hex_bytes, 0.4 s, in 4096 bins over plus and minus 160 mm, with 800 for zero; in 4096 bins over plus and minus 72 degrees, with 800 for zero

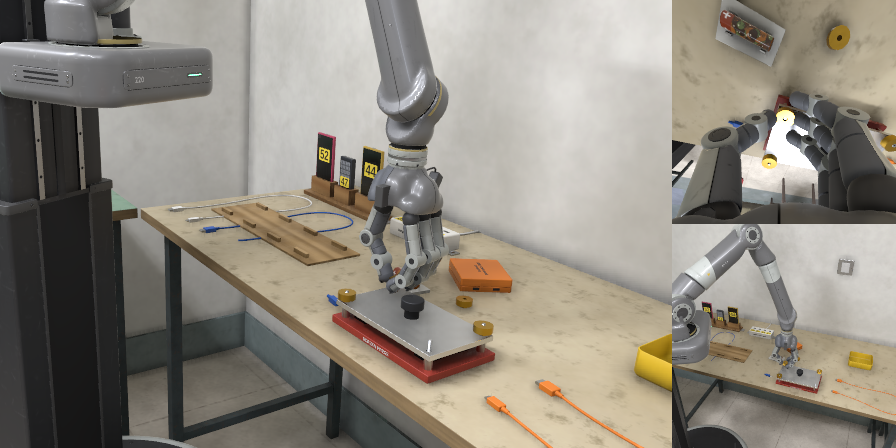R 118 391 1020, 0 100 0, 75 0 -66, 22, tips 0 -22 176, 30 16 176, 0 23 178, -30 15 176. Base. Camera 458, 2 30 96, 100 -5 0

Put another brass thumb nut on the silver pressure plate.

80F7F880080480BD35F3F800800800800800800800800800800800800800800800
